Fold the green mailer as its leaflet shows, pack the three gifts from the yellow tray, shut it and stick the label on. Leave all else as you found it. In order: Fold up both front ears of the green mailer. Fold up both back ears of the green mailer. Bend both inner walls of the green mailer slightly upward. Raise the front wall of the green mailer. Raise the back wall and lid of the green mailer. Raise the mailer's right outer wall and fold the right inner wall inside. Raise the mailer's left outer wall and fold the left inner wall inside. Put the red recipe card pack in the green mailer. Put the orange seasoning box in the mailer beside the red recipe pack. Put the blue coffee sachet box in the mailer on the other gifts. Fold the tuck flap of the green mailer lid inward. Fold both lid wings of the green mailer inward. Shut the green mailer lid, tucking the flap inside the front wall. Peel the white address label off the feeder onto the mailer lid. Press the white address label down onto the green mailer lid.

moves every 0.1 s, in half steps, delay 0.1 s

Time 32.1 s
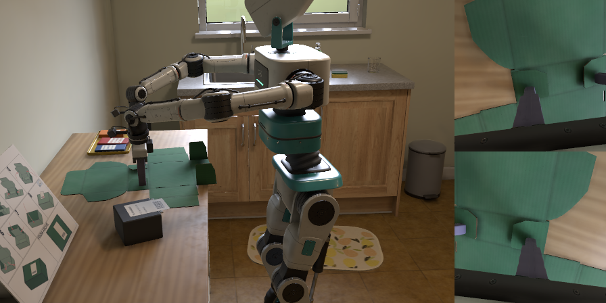C520 R413679702504598480483521596000e460597770 L421679659496598520482480596000e489598612

R506456517511500502500 L514456491489500498500
R517442532519500503500 L529442478483500498500
R530444547520500505500 L545444468481500497500
R542462555519500503500 L559462462483500495500
R547482564514500502500e512466552 L568482459486500495500e532462459
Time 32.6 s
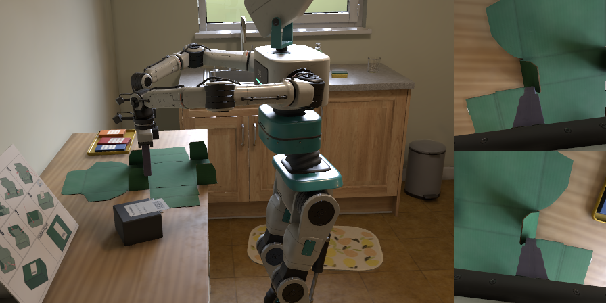C520 R420666711500600495482505598000e461587776 L430666652499600505482494598000e493587607

R543496580510500501500e519476569 L568496443490500496500
R535502595506500500500e525486582 L567502423494500497500
R523508605e531496588 L561508412
R515512608 L554512406499500499500
R512516608 L551514403
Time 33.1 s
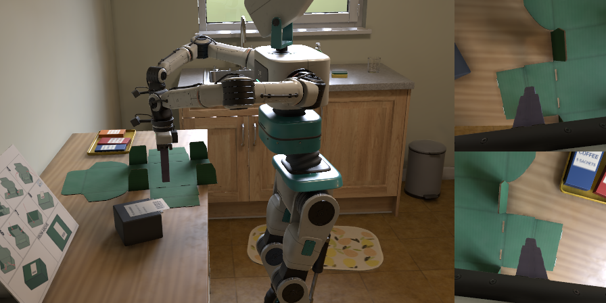C520 R428667737499600499482501598000e469584799 L448667631499600500482500598000e508584589

R510518604 L548518406
R505534589 L538534421
R499552567 L524552438
R496556534e505518510 L510554466
R499544507501500499500e493506490 L501544493
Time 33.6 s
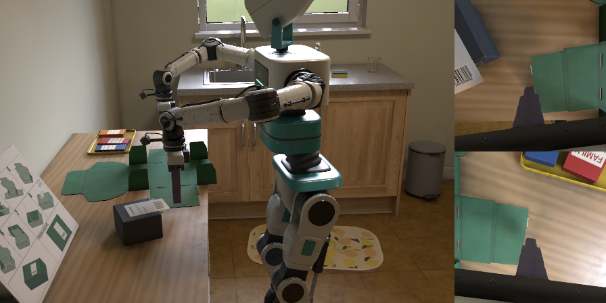C520 R430677758500600499482501598000e477589813 L456677612500600500482500598000e520589579

R502524489e488504486 L498524511e486504509
R502506480 L497508519
R502500486 L495500517
R501500493 L499500510
R502494491 L499496510
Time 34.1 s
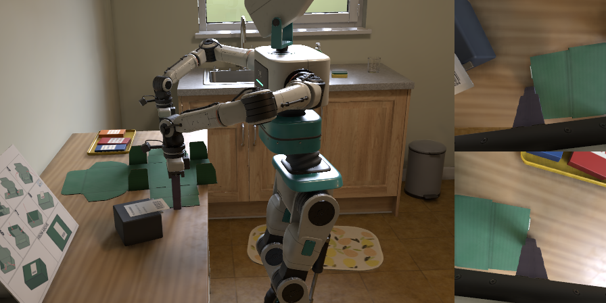C520 R430680756500600501482499598000e476590810 L456680614500600499482501598000e518590580

R502486491 L498488511
R502474489 L496474513
R502466483 L498466517
R503462476 L495460523
R507458469 L493458531
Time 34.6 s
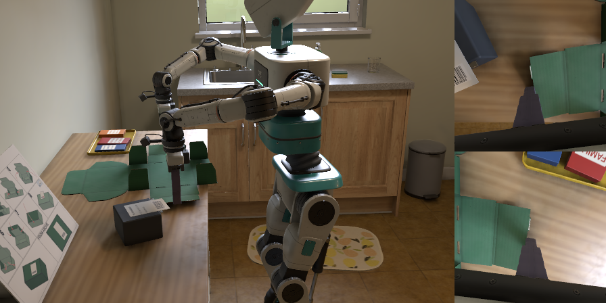C520 R430674755500600501483499598000e476587810 L455674616500600498482502598000e518587580

R508460459 L492458541
R509466451 L491464549
R510474447 L490474553
R509486449e486486474 L490486553
R508496456 L491496546e484488515
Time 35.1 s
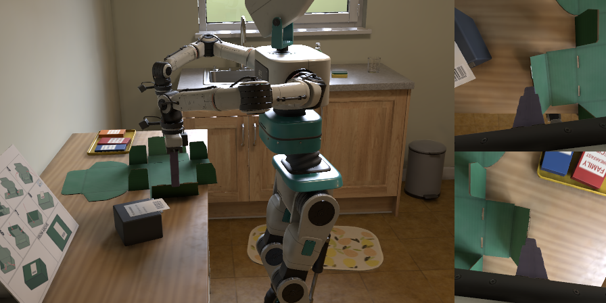C520 R432664745500600501483499598000e473582805 L454663626500600499481501598000e514583584

R507502469 L494502530e488494510
R500506503 L500506497e503504497
R494504533 L504504469e521506484
R493490537 L506490464e525500482
R495474526 L505474474e523490486
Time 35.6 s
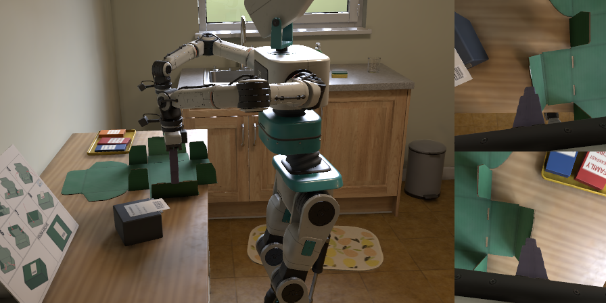C520 R432662747500600500482500598000e475582807 L454662624500600500482500598000e515582583

R498478514 L505478486
L501492496
hold
R499500499
R503498494500496500540 L500500506501504501540
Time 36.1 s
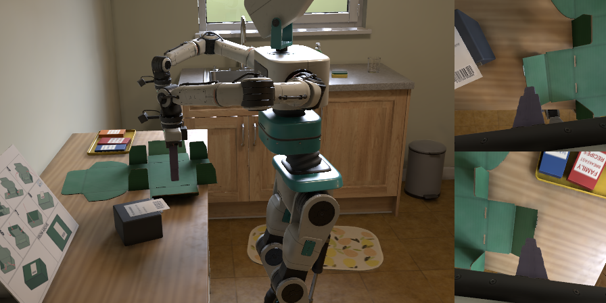C520 R431659748500600500482500598000e476581808 L454659622500600500482500598000e517581582

R514492464500478500540 L493496531504522501540
R525486428501460501540 L484492562507542504540
R534482404501446501540 L475492586512558505540
R541480393500436500500e467482429 L474496596513568507540
R552486396500430500500e471484430 L477502596512572514540
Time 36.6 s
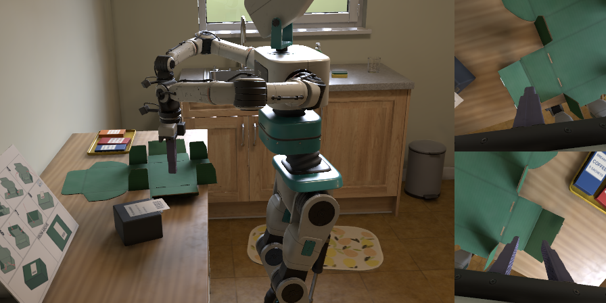C520 R438655729500600500445500584050e469578796 L450658640498600508524492597000e509582587

R565494402501426501500e476488432 L479508592512574519540
R583508419502422504500e482496446 L480512587512576519540
R595518432500418506500e487498455 L480514584512576519540
R599524442500418506500e488502451 L481516586514576521540
R598524443502420504500e488502443 L482514584514574521540
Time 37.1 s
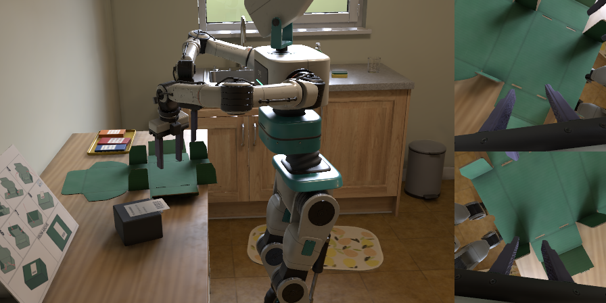C520 R461658707495600501403495523050e464577780 L444661664492597524583493555086e502588594

R586520451502430504500 L485514576512566516530
R566516460500446503500 L487510564511554515500
R537510480499470501500 L493506537507532510500
R511504494 L498502511
R501500499
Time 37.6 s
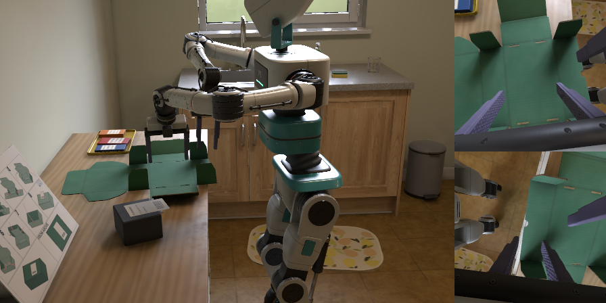C520 R476661698492600498402492482050e462577770 L442663677494594534598500518116e497594599

L500500500500500500500
hold
hold
R501528501499500507500 L501528499e499502501
R501556501498498517500 L501554499e497518500
R501570501497498519500e495508482 L500566500e497530503
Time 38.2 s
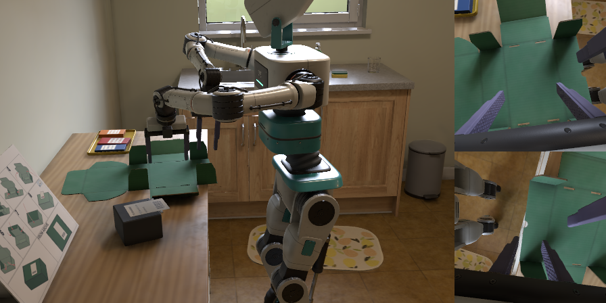C520 R476666698488599498402488482050e462579768 L442667677494594534598500518116e497595600

R503570500495500517500e493532475 L500566500
R500556500498500511500e493536478 L500556500499498501500
R493540499 L500538500499498501500
R480522498 L504520498
R471508496 L506522500
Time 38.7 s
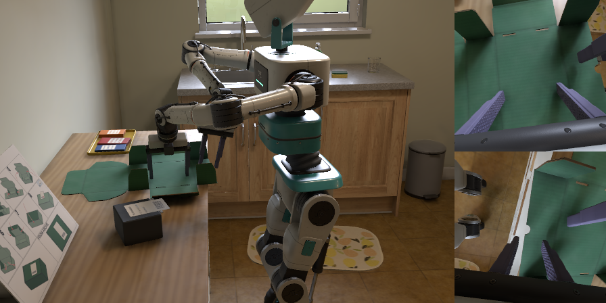C520 R475680698478597496404477482050e461585764 L442679677493594534598500518116e496600601

R476498497
R489492498
R489484498
R487478496
R484474496500500500500
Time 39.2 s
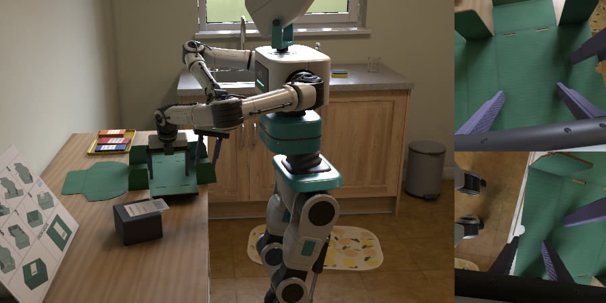C520 R472679698479598496404479482052e461584765 L442679677493594534598500518116e496600601

R481470497501500499500
R477466495501500496500
R476462494501502490500 L508522500
R471464493501502487500
R467466492502500486500
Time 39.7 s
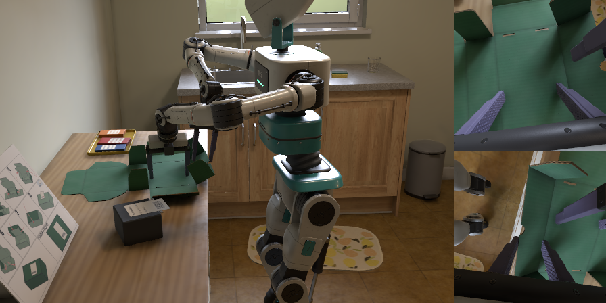C520 R469671698487599498403487482052e461581769 L442679677493594534598500519115e496600600

R467472492502500486500
R467482492502500486500 L508520500
R470494491501500490500 L508516500
R470508491498502496500 L508512500
R480528495
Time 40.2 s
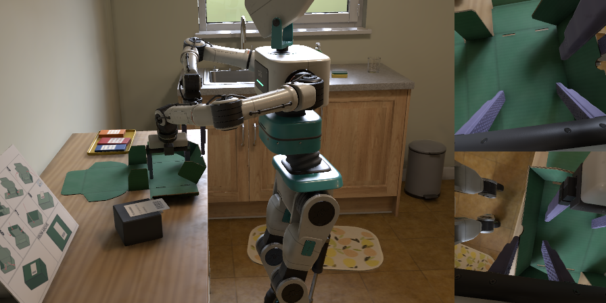C520 R463667696501600500402501481052e461583769 L442679677493594534598500519115e496600600

R490540499500500503500e497516492 L506512500
R494530500500500503460e498506493
R494512497499500501460
R494504500499500501460
R494500500501500501460
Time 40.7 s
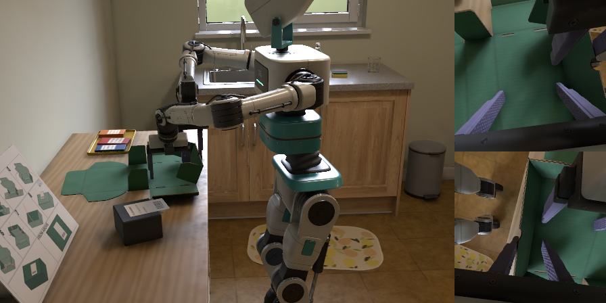C520 R461673696501600500402501481034e461585768 L442679677493594534598500519115e496600600

R496500499501500501476
hold
hold
hold
hold
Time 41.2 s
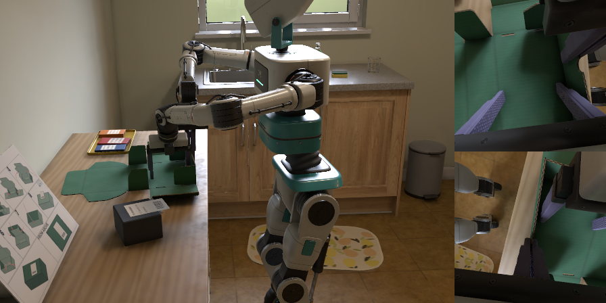C520 R461673696499600500402499481003e461585768 L442679677493594534598500519115e496600600

hold
R501508501 L483488489493500499471
R501514501 L456468474484500496500
R501516501 L423466459474500495500
L406482446466500493500
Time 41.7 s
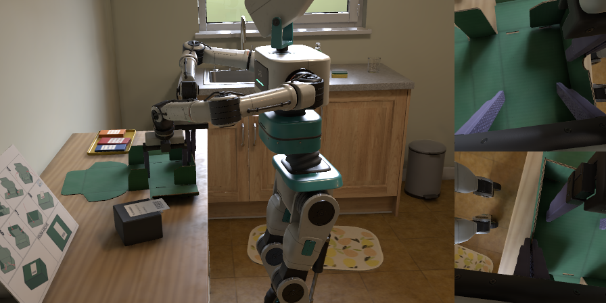C520 R461673696499600500402499481003e461585768 L436675674495596526598500519116e491596608

L408492432464500494500
L417494419466500496500
L458498415477500498500
Re499510501 L505504423e513490463
L527506444e520484440
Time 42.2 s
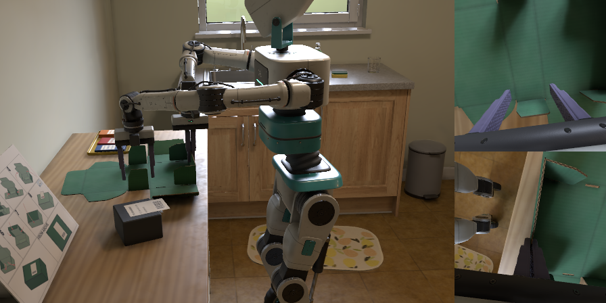C520 R461673696499600500402499481003e461585768 L418673655500600501598499518086e486595620

L529504480
L524496500
L521490503
L523484505
L527480509
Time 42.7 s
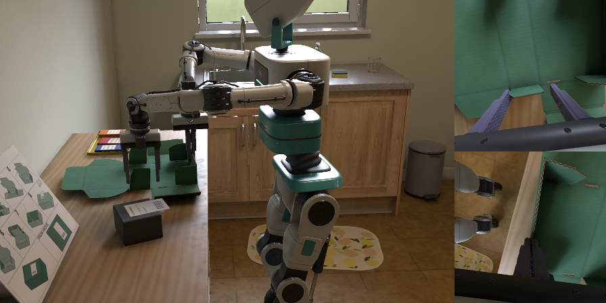C520 R461673696499600500402499480003e461585768 L424672650498600500598502519088e490591611

R497516500 L529478510
L532478510
R494516500500506500500 L539482511
L542482511
L543486512
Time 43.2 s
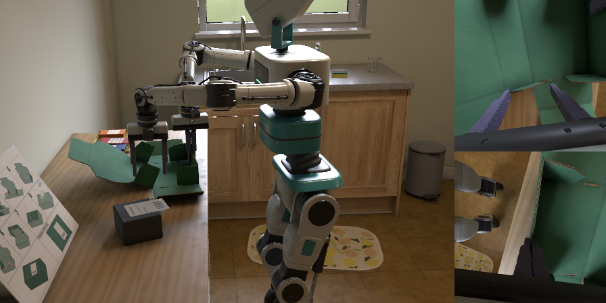C520 R461673696500600500402500479003e461586768 L431665651497600500598503519088e493587606

L544490511
L547496511
L549502512e511492485
L547508511e511490488
L544514511500500494491
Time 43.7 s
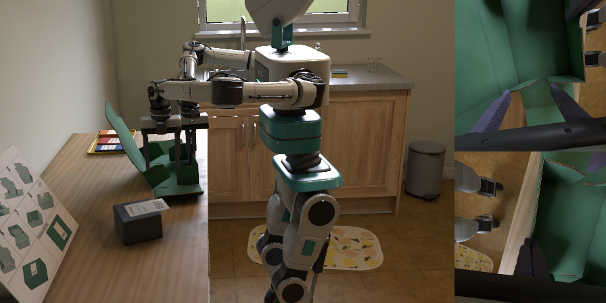C520 R461673696500600500402500479003e461586768 L443662653497600500598503519087e497584600

L533516511
L516518512500500494478
L503518511
L498520509
hold
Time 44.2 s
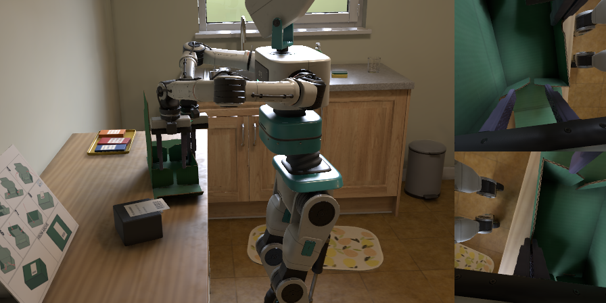C520 R461673696501600500402501479003e461586768 L448663656499600499598501519065e497584600

L499520501
L499520501501502499500
hold
hold
R497514500500504503537
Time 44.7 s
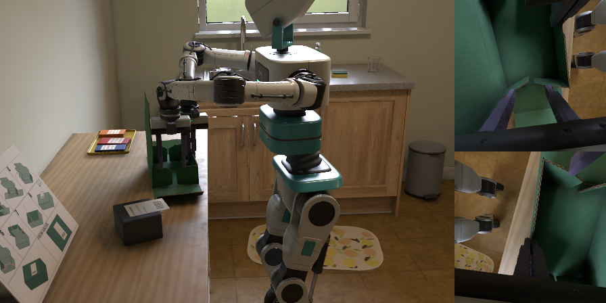C520 R461673696501600500402501479003e461586768 L448663656499600500598501519066e497584600

R497506500500504503540
R497476500500506503540
R493442505499506501540e506464514
R476424527494508503540
R458434551493510502540
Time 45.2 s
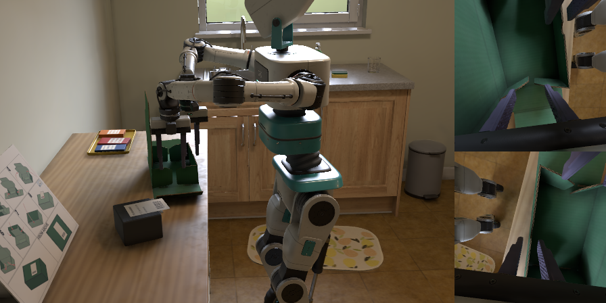C520 R459662698500600499402499483043e462580773 L448663657498600500598501518064e497584600

R445454572490512502540
R438472582487512502540
R434482586487514502527e534506602
R433484588487514502500e539508593
R437490589487514502500e543512586
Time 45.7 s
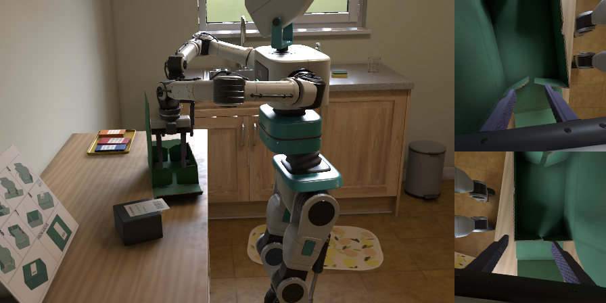C520 R443653720497599487400496495095e470581800 L448663657498600500598501518064e497584600

R443500592487512502500
R450520593487510502500
R459536595489508503500
R465544595489506503500
R467544589489506503500
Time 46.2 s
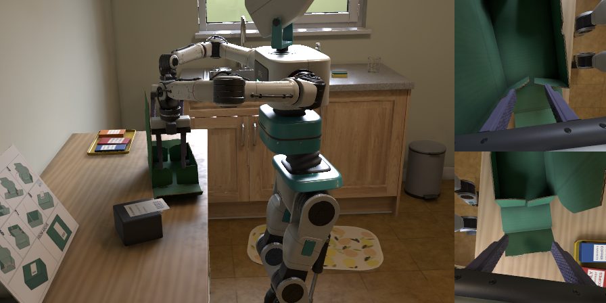C520 R431659747493597475400493505095e485589820 L448663657498600500598502518064e497584600

R472540578490506502500
R477530560493504502500e529510524
R487518532
R495506509
hold
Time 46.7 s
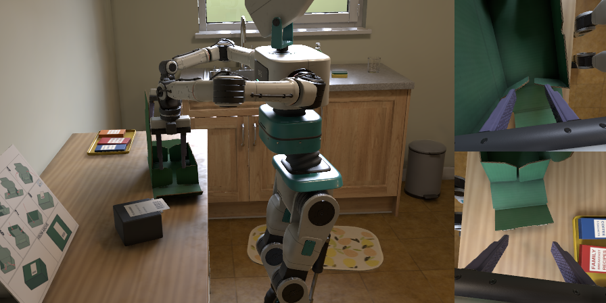C520 R427666760490595470401492508095e492593826 L448663657498600500598501518064e497584600

hold
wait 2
R497502497
hold
R496502499
hold
